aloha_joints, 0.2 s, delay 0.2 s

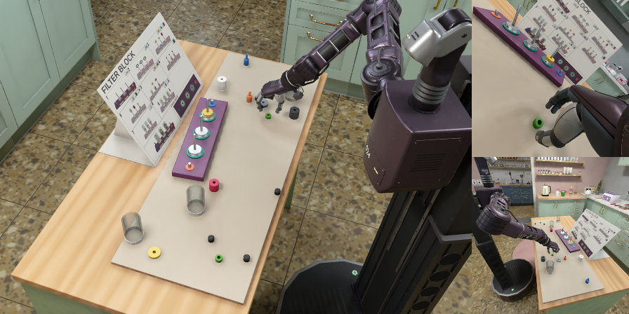R joints 68 112 -111 125 -158 32 -102, 258 -462 51, 0 0 -100, 93 -38 0, 40, tips 13 13 104, 20 66 105, 5 66 105, -8 34 56, -18 33 50. Torso joints 684. Base. Camera 562 749 1168, -11 -67 -74, -99 13 4
[1.182, 1.960, -1.938, 2.187, -2.758, 0.565, -1.788, 0.50, 0.013, 0.013, 0.104, 0.020, 0.066, 0.105, 0.005, 0.066, 0.105, -0.008, 0.034, 0.056, -0.018, 0.033, 0.050, 0.684, 0.000, 0.000, 0.000]

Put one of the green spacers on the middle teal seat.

[1.189, 1.951, -1.948, 2.180, -2.767, 0.565, -1.780, 0.39, 0.013, 0.018, 0.104, 0.020, 0.061, 0.105, 0.005, 0.061, 0.105, -0.008, 0.034, 0.055, -0.018, 0.033, 0.050, 0.684, 0.000, 0.000, 0.000]
